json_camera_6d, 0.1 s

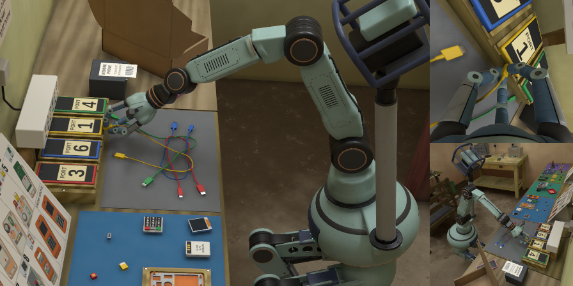R -291 -42 1953, -79 50 34, -34 -83 44, 4, tips 0 -5 146, 16 10 145, -3 4 147. Base. Camera 1227, 9 -79 -61
{"arm": {"position": [-0.291, -0.042, 1.953], "rotation": [-0.504, -0.229, -0.833, -0.341, -0.833, 0.435], "gripper": 0.004, "thumb": [0.000, -0.005, 0.146], "index": [0.016, 0.010, 0.145], "middle": [-0.003, 0.004, 0.147]}, "base": [0.000, 0.000, 0.000]}

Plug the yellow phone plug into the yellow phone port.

{"arm": {"position": [-0.294, -0.038, 1.955], "rotation": [-0.470, -0.246, -0.848, -0.327, -0.844, 0.426], "gripper": 0.012, "thumb": [0.000, 0.013, 0.135], "index": [-0.004, -0.002, 0.133], "middle": [0.021, -0.012, 0.127]}, "base": [0.000, 0.000, 0.000]}
